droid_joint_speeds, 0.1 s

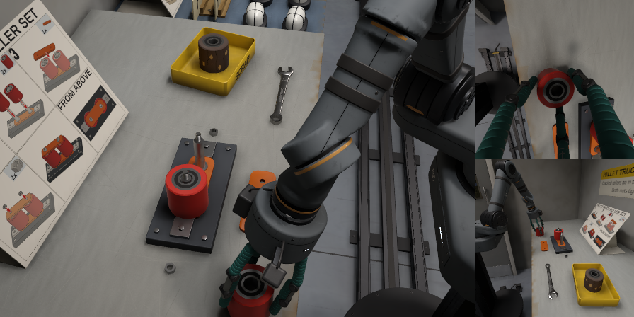R joints 31 -87 24 118 -23 28 113, 446 223 51, 23 14 -96, 75 61 27, 76. Torso joints 723. Base. Camera 408 599 757, 11 -67 -73, -99 -17 1

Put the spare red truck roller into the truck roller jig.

[-0.08, 0.09, -0.30, -0.05, 0.05, 0.39, -0.20, 0.51, 0.001, 0.000, 0.000, 0.00]
